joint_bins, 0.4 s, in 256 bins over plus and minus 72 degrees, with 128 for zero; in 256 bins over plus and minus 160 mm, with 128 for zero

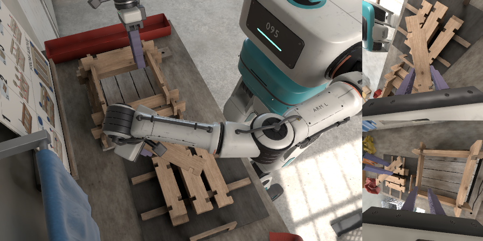R joints 126 57 -116 105 -58 73 51, 451 -207 1056, 6 35 -93, -15 -92 -36, 34. L joints 91 5 -86 44 108 -100 -17, 529 26 972, -30 -19 -94, 79 50 -35, 49. Torso joints 365. Base. Camera 658 411 1709, -27 -47 -84, -87 49 1

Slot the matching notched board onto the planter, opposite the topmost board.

122 129 134 140 134 104 136 69 125 150 136 162 145 146 179 78 128 128 128 128
